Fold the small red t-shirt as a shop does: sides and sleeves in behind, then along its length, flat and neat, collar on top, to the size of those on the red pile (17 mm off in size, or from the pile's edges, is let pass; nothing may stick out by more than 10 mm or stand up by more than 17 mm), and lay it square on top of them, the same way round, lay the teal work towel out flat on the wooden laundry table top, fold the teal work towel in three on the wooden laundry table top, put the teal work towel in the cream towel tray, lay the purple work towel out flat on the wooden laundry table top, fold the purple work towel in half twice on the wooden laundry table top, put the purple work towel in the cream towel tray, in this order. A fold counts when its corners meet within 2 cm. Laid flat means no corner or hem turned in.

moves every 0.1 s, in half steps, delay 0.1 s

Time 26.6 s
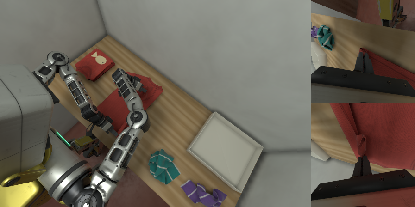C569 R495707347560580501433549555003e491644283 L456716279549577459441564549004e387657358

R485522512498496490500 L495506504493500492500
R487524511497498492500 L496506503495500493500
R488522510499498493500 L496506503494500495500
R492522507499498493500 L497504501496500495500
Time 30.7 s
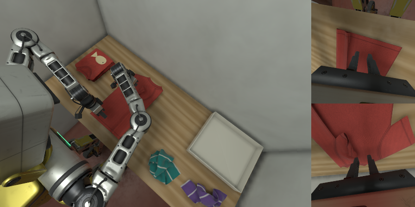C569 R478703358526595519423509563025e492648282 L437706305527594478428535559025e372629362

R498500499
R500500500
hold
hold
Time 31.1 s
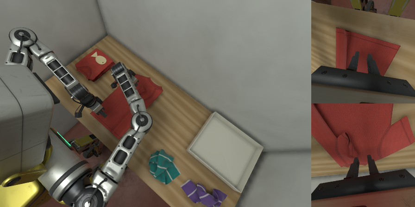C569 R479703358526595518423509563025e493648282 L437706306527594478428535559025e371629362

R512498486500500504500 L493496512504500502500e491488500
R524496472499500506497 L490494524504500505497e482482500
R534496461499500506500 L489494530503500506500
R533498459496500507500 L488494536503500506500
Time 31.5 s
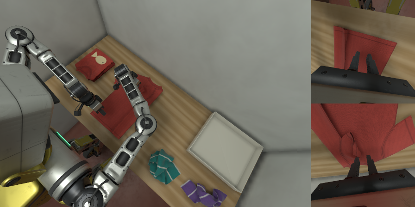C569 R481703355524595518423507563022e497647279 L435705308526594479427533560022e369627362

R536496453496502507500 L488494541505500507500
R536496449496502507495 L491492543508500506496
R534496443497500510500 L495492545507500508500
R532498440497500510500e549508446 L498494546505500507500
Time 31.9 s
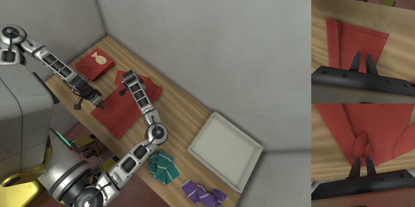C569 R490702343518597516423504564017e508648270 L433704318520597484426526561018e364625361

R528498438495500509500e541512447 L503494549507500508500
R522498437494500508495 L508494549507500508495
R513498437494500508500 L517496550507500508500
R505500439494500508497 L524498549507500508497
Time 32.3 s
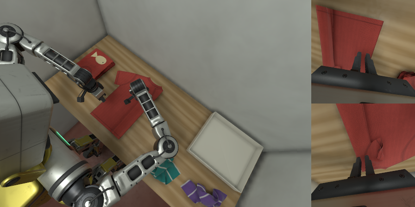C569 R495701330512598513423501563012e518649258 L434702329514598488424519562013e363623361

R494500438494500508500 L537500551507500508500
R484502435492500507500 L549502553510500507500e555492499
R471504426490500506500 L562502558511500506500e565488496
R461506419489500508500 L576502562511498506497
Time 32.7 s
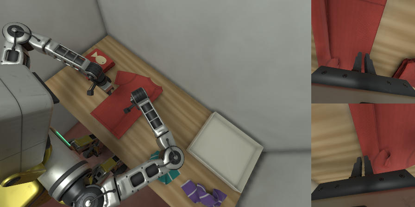C569 R494701318507599509423499563009e523650249 L441703338509599493423512563009e372622361

R453508412491500509500 L585504563512498504500
R449510412492502507491 L591508559512500502495
R447512416493502505500 L589508549512500502500
R448512423494500503500 L582508538511500501500
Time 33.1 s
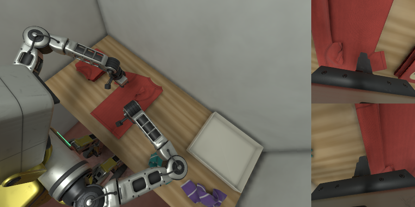C569 R484703299502600503423499564000e526653240 L459703352506600501423504563000e389623359

R452514436 L573508520508500497500
R456514450496500503500 L567512506506500497500
R456516459 L570516492505500496500
R454520467 L575520478505500496500
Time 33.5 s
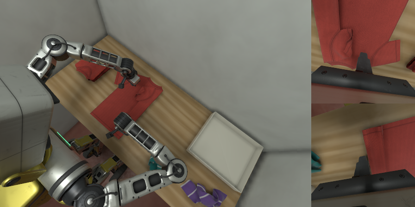C569 R472706284500600500423500564000e527656236 L477706357506600507423500564000e404627354

R457522475500500500500 L571522472505500496500
R459522479 L567524472505500496500
R465522486 L557524473
R471522491 L543522478
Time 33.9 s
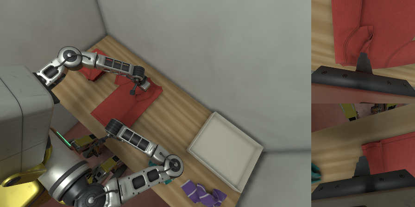C569 R463711278500600500423500564000e525660240 L492711351508599509423500564000e418633346

R479520498 L529520484501500498500
R484518501 L517518489
R490518502 L511516492
R492516503 L508516493500500500500
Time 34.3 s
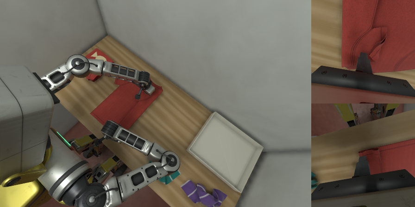C569 R459715278500600500423500564000e522664243 L498715348509599510423501563000e424638341

R492514503 L505514494499500502500
R491514504 L504514497496500503500
R494512503 L503512499
R496510503 L501510498499500502500
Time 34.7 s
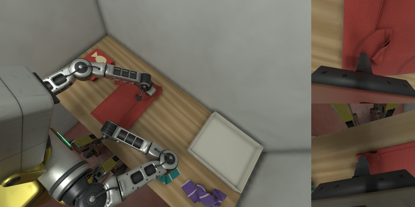C569 R457718278500600500423500564000e521666244 L499718347507599508423500563000e426641339

R497506501
hold
hold
R495500504 L495500506497500501500
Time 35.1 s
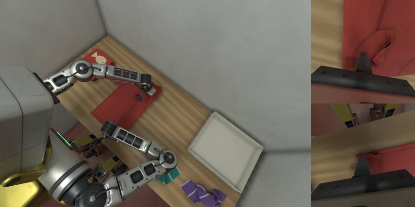C569 R457720279499600500423500564000e520667244 L499719346507599508423500563000e427642338

R491500509 L487500511
R488502510 L484502514496500503500
R489502508 L484500514496500503500
R489500508 L485500512496500503500
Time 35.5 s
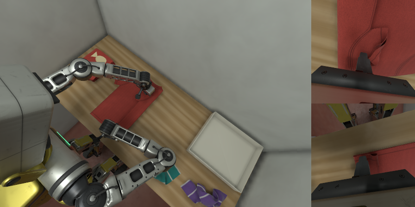C569 R455720280500600500423500564000e519667247 L497719349506600506423500563000e426642339

R488500510 L484500514496500503500
R488500510 L484500514
R488500510 L484502514498500504500
R487500511 L484500514498500504500
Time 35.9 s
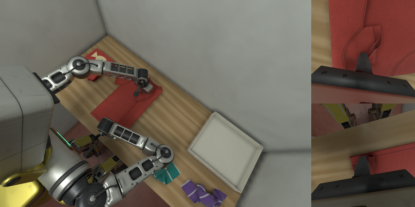C569 R452720282500600500423500564000e517668250 L493719352504600504423501563000e423642342

R487500511 L482500513495500504500
R488502510 L481500515
R488502510 L483502516496500503500
R487500511 L483500516496500503500e492492507
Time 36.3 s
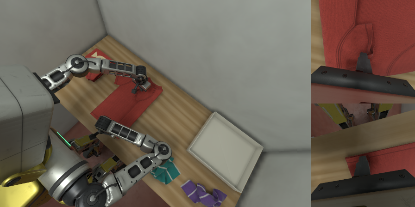C569 R450720284499600500423500564000e515669253 L489719355502600501423500563000e421642344

R487500511 L481500515e490494511
R488500510 L483500516e485496512
R489500508 L482502513
R489500508 L482500513
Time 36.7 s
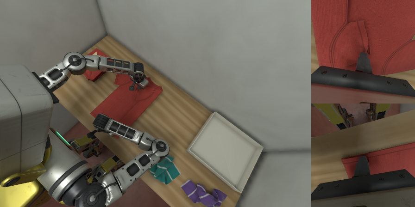C569 R447720287499600500423500564000e512669256 L486719358501600500423501563000e418641346

R491500509 L483500516
R490500511 L484500514
R488500510 L483500516
R488500510 L480500517
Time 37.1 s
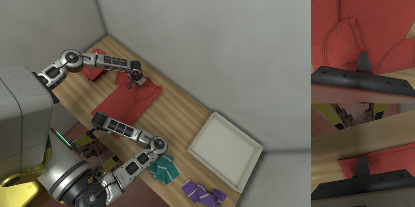C569 R445720288499600500423500564000e510669258 L482720361501600500423500563000e415641349

R487498511 L479498518
R484496514 L479496518
R481494515500500500510 L476492519500500500510
R477488517500500500507 L474486520499500502508
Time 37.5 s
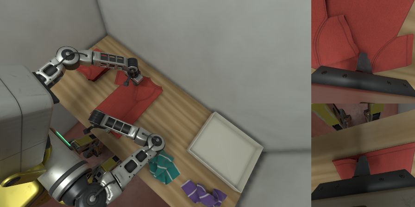C569 R441719291500600500423500564000e508670262 L477719365501600500423500563000e411640352

R476484519500500500504 L471482521499500502503
R474480523 L471476521
R472476524500500500511 L471472521500500500507
R469472524 L468468522
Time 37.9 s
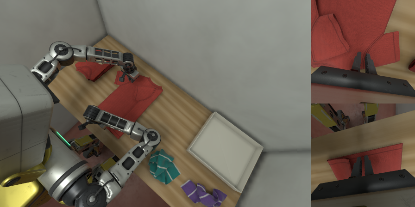C569 R436716296500600499423500564015e503669267 L471714369500600500423500563021e405637355

R468470526502500501507 L465464524500500500509
R467468528e472472535 L464462526
R468468526e472462537 L467464523
R480480517e483468525 L479478514
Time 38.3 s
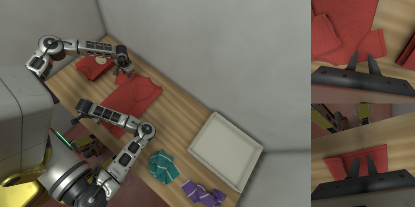C569 R430710301499600500423500564022e497664274 L464708374500600500423500563030e397632358

R493494505500500500500e494488508
hold
hold
hold
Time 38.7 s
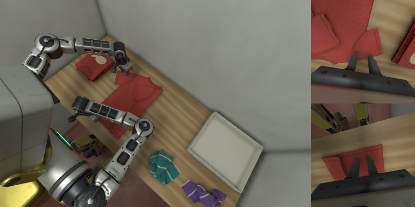C569 R427707303500600500423500564022e494661277 L462705376500600500423500563030e394630359

hold
R493504505 L493506505
R485508512500500500503 L483512511500500500503
R480512517 L476518516
R477516517 L475522518
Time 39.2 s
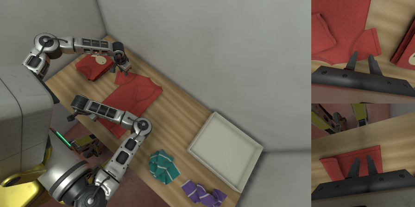C569 R425709305500600500423500564025e493661278 L459707377500600500423500563033e393631359

R477518517 L475524518e482504504
R477518517 L473526517
R479520514 L476526515
R483522511 L480528512
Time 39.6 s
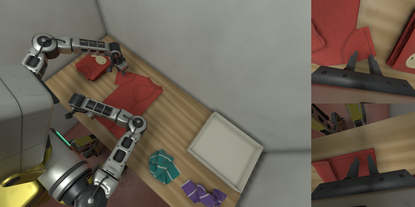C569 R420712308500600500423500564025e487662281 L454712381500600500423500563033e389633360

R489524508 L485526510
R492522507 L490524506
R495520504 L494522503
R496520503 L496520503
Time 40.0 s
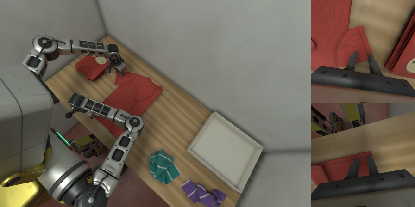C569 R418717310500600500423500564025e484664281 L451717383500600500423500563033e387636361

R497516501 L498516504
R498512499 L499512502
R500508500
hold
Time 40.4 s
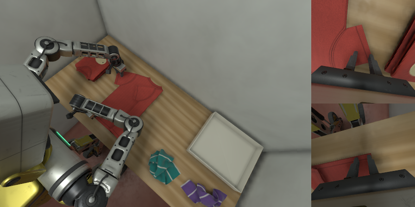C569 R417721310500600500423500564025e483665281 L450721384500600500423500563033e388638361

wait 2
R500500500 L500502500
R500502500 L500504500
R500506500 L500506500
R500506500 L500508500
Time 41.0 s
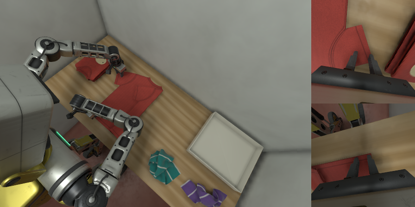C569 R417721310500600500423500564025e483666281 L450721384500600500423500563033e388638361

R500506500 L500508500
L500508500
hold
hold
R500506500500500500497 L501508498500500500496
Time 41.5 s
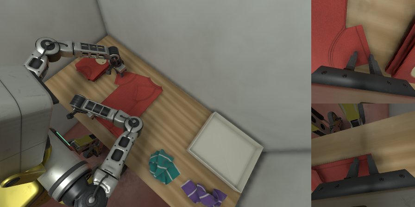C569 R417722310500600500423500564025e483666281 L450722384500600500423500563033e388638361

R503506499 L502508496
R504506497500500500495 L505508496498500499494
R506504497 L505508494
R506506497500500500495 L505508494500500500494
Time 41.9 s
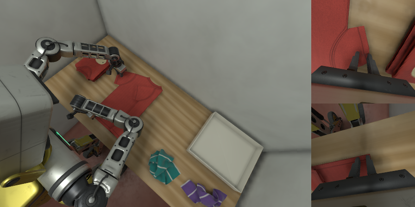C569 R417721310500600500423500564018e484666281 L451722383500600500423500563023e388638361

R506506497 L505506494
R506506497498500499497 L505508494498500499494
R506506497 L505508494
R506506497500500500497 L505508494500500500496
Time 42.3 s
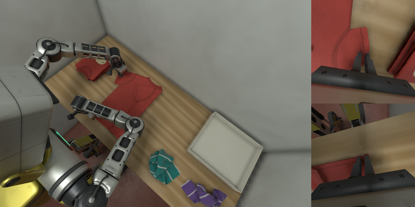C569 R418721309499600500423499564010e485666280 L452722382500600500423500563012e389638361

R507506495 L505508494
R506506497500500500495 L505508496497502501495
L503508495
R503506499 L502510496500500500500
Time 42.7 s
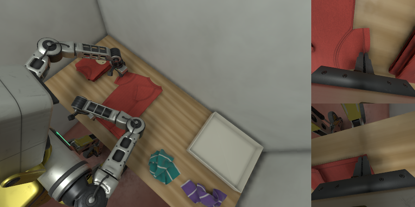C569 R419721309499600500423499564002e486666280 L453722381500600500423500564003e390639360

hold
hold
R503508499498500499500 L499508497
hold
hold
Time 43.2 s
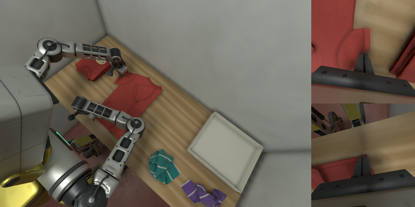C569 R419721309499600500423499564002e486666280 L453722381500600501423500564003e390638360

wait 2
R504504497 L502500496
R506500497500500500500 L506490492
R506496497 L509482491500500500500
R506494497502500501500 L512474490
R505490496 L513472489502500501500
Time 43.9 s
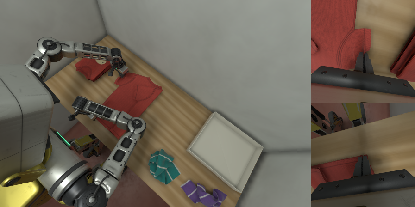C569 R420721308499600500423499564002e487666280 L454720380500600500423500564003e390637360

R505490496502500501500 L516470486
R505490496502500501500 L517470484504500500500
R507490495501500503500 L520468483
R508490493503500504500 L524468481504500502500
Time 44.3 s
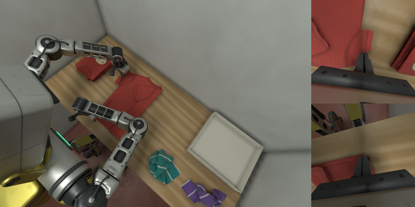C569 R421719307498600502423497564002e489665279 L458713377500600502423499564003e392634360

R509490491 L527470478
R511490492503500504500 L532468474504500502500
R512490490503500504500 L535468471506500501500
R513490489503500504500 L540468467505500503500
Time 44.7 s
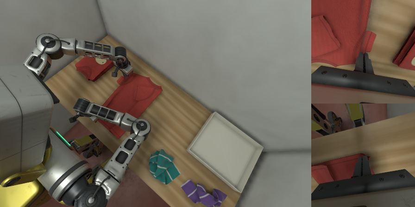C569 R423717306496600504423494564002e492664277 L464706372499600505423496563003e396630358

R515492490503500504500 L544470464505500503500
R515494490503500504500 L545476462
R514496487 L545484462504500500500
R514498487 L545496462505502498500
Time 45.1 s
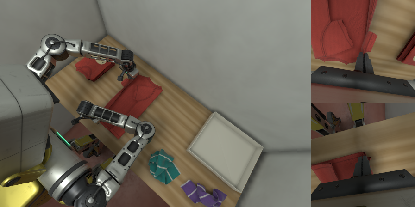C569 R426715303493600506423491563002e497664274 L473700365497600508423493563003e405627354

R515502490500500500500 L544506464505502496500
R514504491 L541516465505500496500
R512506490 L540522467e538510475
R510506489 L538526470504500497500e539508473
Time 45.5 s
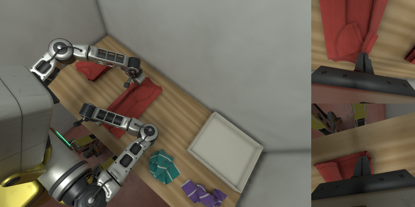C569 R429715301493600506423490563002e500664272 L482701357499599512423492564003e413628350

R509506491 L535526473e530516477
R507506495 L529524475502500496500e525518482
R506506497 L525524479
R505504496498500499500 L520524483501502498500
